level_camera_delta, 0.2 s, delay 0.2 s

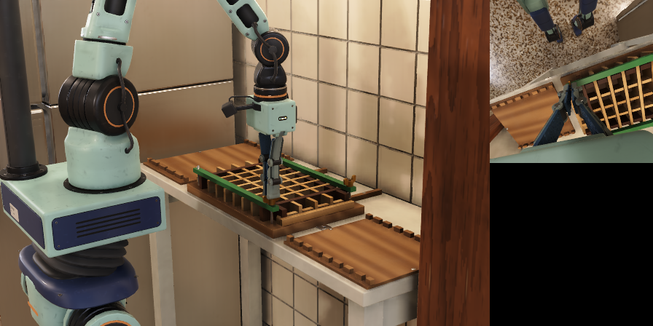R 39 501 1465, -1 100 0, -45 0 89, 3. Base. Camera 590, -1 29 96, 100 3 0

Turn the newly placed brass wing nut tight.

R499501501500500500540
